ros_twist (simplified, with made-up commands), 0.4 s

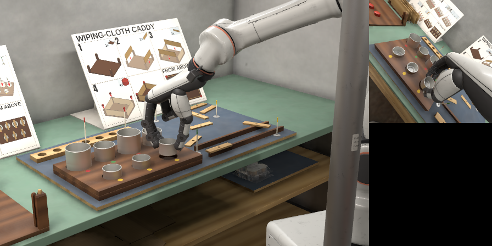R 390 353 876, 0 0 -100, 75 67 0, 36, tips 22 38 176, 34 95 178, 9 94 178, -15 61 80, -31 60 72. Base. Camera -908 773 1413, 89 -32 -34, -34 -94 -1

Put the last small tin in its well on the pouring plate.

twist: {linear: {x: 0.001, y: -0.003, z: -0.032}, angular: {x: 0.02, y: -0.01, z: 0.00}}
gripper: {position: 0.021}
thumb: {thumb_x: 0.000, thumb_y: 0.000, thumb_z: 0.000}
index: {index_x: 0.000, index_y: 0.000, index_z: 0.000}
middle: {middle_x: 0.000, middle_y: 0.000, middle_z: 0.000}
ring: {ring_x: 0.000, ring_y: 0.000, ring_z: 0.000}
little: {little_x: 0.000, little_y: 0.000, little_z: 0.000}
cmd_vel: {linear: {x: 0.000, y: 0.000}, angular: {z: 0.000}}
